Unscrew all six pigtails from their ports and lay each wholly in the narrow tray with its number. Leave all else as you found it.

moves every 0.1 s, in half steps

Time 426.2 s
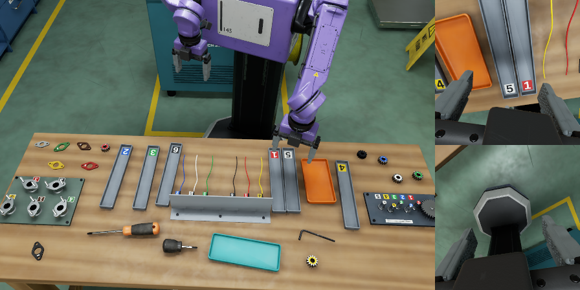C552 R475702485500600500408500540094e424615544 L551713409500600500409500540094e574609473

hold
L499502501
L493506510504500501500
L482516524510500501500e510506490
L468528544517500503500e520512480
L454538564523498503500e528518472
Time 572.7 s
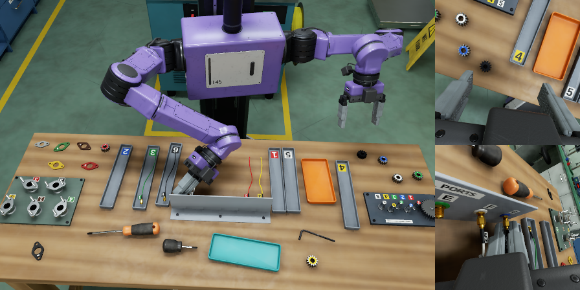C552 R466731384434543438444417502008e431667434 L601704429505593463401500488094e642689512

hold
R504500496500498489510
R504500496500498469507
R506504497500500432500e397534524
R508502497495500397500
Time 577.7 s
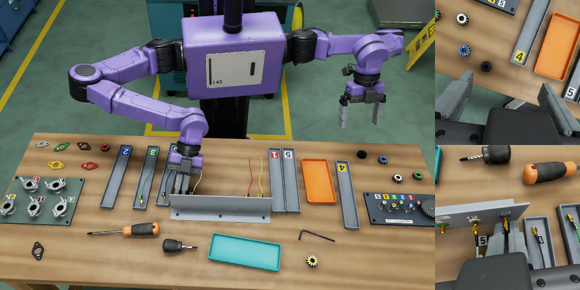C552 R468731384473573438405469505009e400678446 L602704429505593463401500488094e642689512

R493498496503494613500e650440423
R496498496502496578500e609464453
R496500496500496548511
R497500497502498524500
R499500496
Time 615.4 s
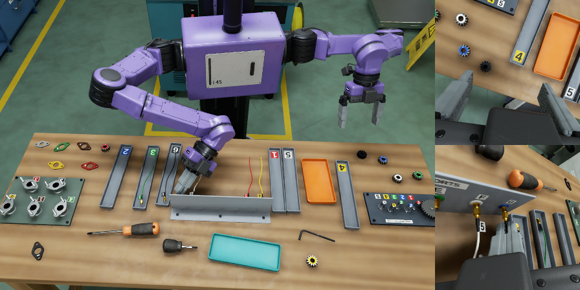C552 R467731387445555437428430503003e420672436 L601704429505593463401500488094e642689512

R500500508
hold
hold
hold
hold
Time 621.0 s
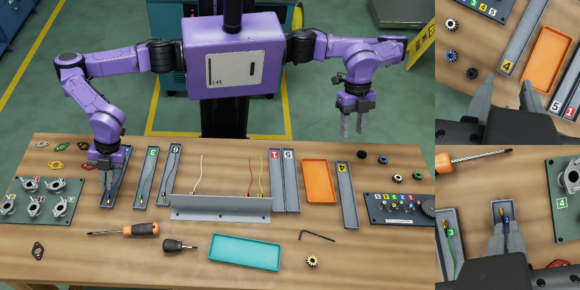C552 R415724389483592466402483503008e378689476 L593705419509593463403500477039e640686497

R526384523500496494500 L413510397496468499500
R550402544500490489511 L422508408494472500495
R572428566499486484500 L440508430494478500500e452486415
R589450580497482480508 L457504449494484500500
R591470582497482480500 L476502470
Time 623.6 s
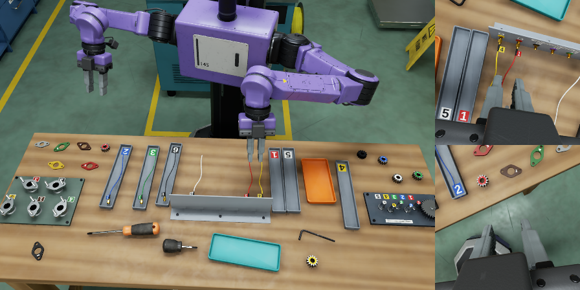C552 R396704467488593464405500531038e372687556 L520706399500591459400500500017e597681445

R501500496 B494500481
L504502499
R503500494
L504500499
R501500499
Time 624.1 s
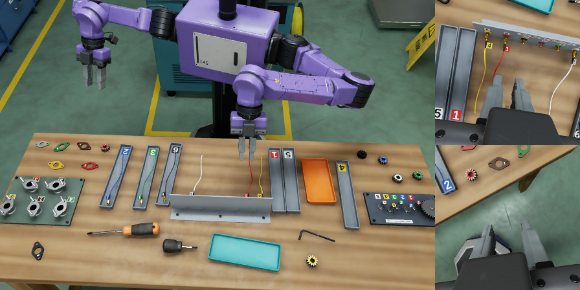C552 R395704471487593465406500534038e373687562 L516707400498591459400500504017e595681443

hold
hold
hold
L508506491497500500500
L515514482492500500500
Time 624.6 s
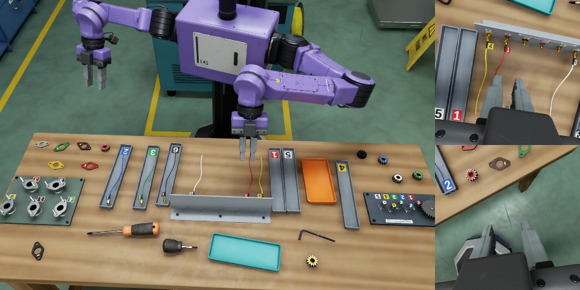C552 R395704471487593465406500534038e373687562 L517707400498591459400500504017e595681444

L534532460482500501500
L548546443473500502500
L559560429467500502500
L558568425466500500500
L544576431469500500500e543554525
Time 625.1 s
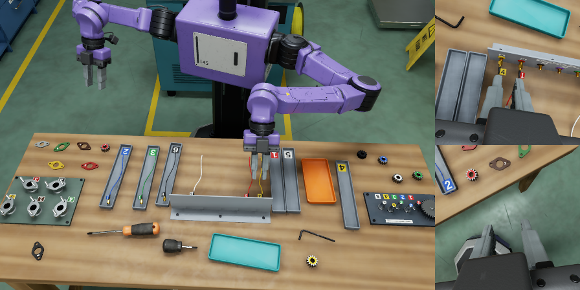C552 R395704471487593465406500534038e373687562 L526717388498583444400500503017e603688448

L527580442475500500500
L513576456
L504566470
L501550482494500500500
L500536489
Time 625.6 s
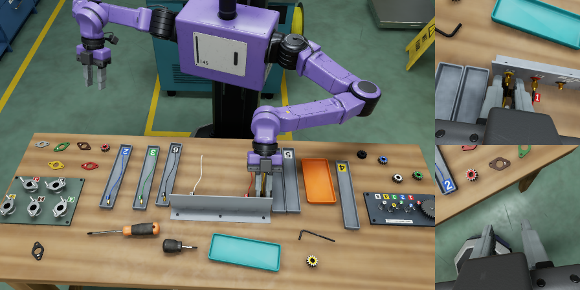C552 R395704471487593465406500534038e373687562 L528730381498577436400500503017e606695450

hold
hold
L500504500
hold
hold
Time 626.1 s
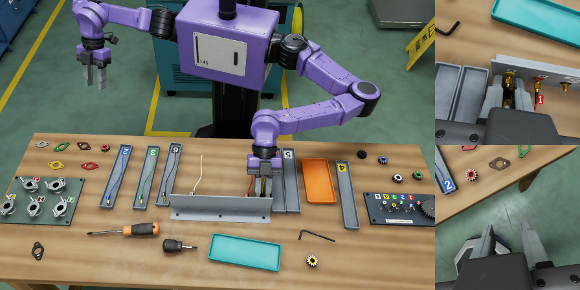C552 R395704471487593465406500534038e373687562 L529732381498577436400500503017e606696450

hold
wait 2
L500498500500502500483
L500498500500502506500
L499498499502502527500
L497496500503500557500
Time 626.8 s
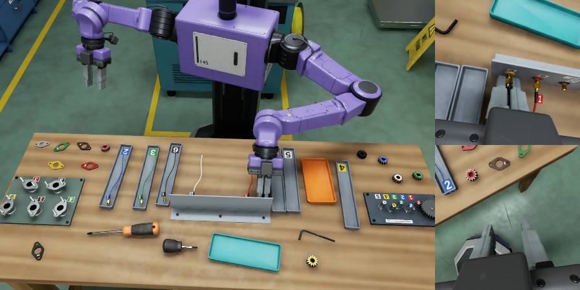C552 R395704471487593465406500534038e373687562 L528732381492577436400494504008e607696451

L494496500505500592500
L494494500506498619500
L493492501505498626500
L494492500505496620500
R497502500 L496492501503496593500
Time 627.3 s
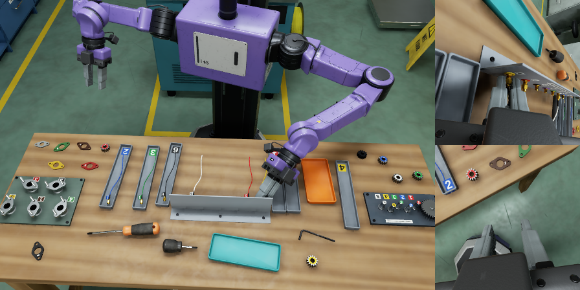C552 R395704471487593465406500534038e373687562 L527731380441552438431427504008e622696467

R499502499 L499494501503498565500
L501496501503498537500
L501496501503500517510
L503498500501500490507
L504502501500500463500
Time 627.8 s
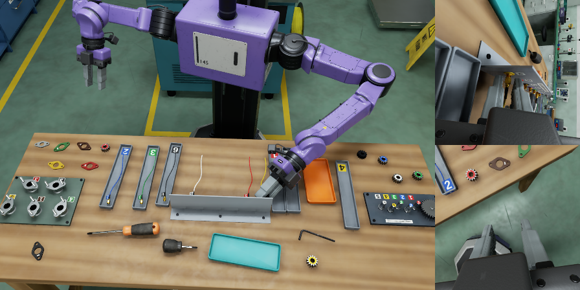C552 R395704471487593465406500534038e373687562 L527730381433542439446416502015e624696471

L504504499497500426500
L506504500495500397500
Re501500499 L508502500495500368500e429480401
L513498499492498349500
L514494497491498336500
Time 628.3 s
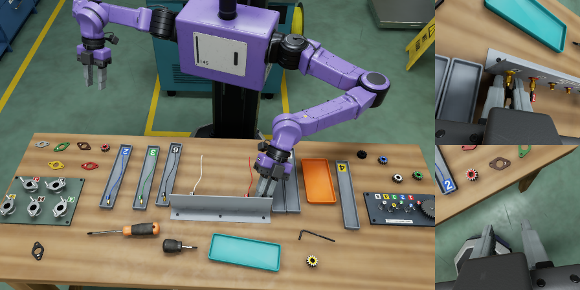C552 R395704471487593465406500534038e373687562 L527732381477575438404474504015e616695459

L514490497489500332500
L513488499489500332500
L513486499489500337500
L508484497490500363500e344466438
L506484497493500400500e381470464
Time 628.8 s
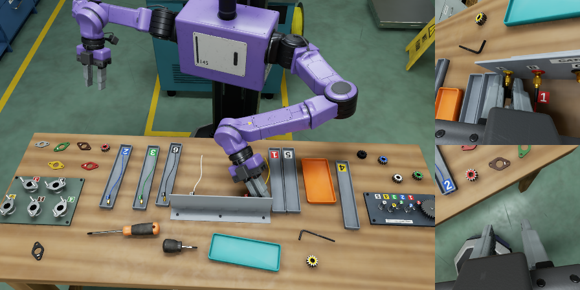C552 R395704471487593465406500534038e373687562 L530732381550556434428569503015e585686438

L503488497496500439500e426472483
L503494500497500469485e456476493
L500498500499500499500
L497498500500500525500
L496502501503500565500
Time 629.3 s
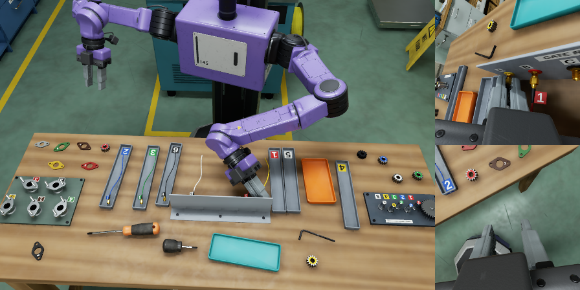C552 R395704471487593465406500534038e373687562 L530731380556549434436577503008e577682436

L493502501505500606500
L490502501506500639500e660540566
R500500500 L490500501506498656500
L490498501506498661500
L490496501506498661500
